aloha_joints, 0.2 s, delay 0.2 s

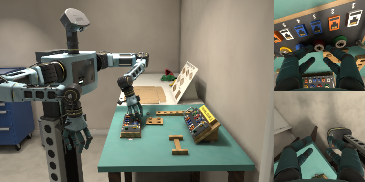R joints 102 93 -107 122 87 -86 -145, 364 -390 111, 0 0 -100, -99 11 0, 38, tips 18 -27 131, 19 27 131, -19 26 131, -19 -26 131. L joints 91 42 -111 131 -122 79 -164, 388 118 58, 32 6 -95, -18 98 0, 29, tips 19 23 131, 19 -23 131, -19 -19 130, -19 19 130. Torso joints 721. Base. Camera 951 -1045 561, -42 87 -26, 90 43 -3
[1.589, 0.726, -1.932, 2.287, -2.130, 1.377, -2.863, 0.26, 0.019, 0.023, 0.131, 0.019, -0.023, 0.131, -0.019, -0.019, 0.130, -0.019, 0.019, 0.130, 1.782, 1.629, -1.865, 2.131, 1.514, -1.504, -2.527, 0.34, 0.018, -0.027, 0.131, 0.019, 0.027, 0.131, -0.019, 0.026, 0.131, -0.019, -0.026, 0.131, 0.721, 0.000, 0.000, 0.000]

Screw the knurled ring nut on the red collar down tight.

[1.505, 0.595, -1.813, 2.139, -1.955, 1.641, -2.148, 0.27, 0.018, 0.023, 0.131, 0.019, -0.023, 0.131, -0.019, -0.023, 0.131, -0.019, 0.023, 0.131, 1.781, 1.628, -1.865, 2.131, 1.514, -1.504, -2.526, 0.34, 0.018, -0.027, 0.131, 0.019, 0.028, 0.131, -0.019, 0.027, 0.131, -0.019, -0.026, 0.131, 0.721, 0.000, 0.000, 0.000]
